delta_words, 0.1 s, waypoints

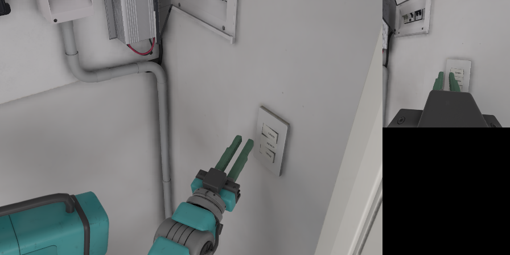R 100 491 609, 49 -25 84, 86 0 -51, 14. Camera 1652, 0 59 80, 100 0 0

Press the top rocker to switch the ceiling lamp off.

R left 28 down 12 near 42 tipnear 1 open 58
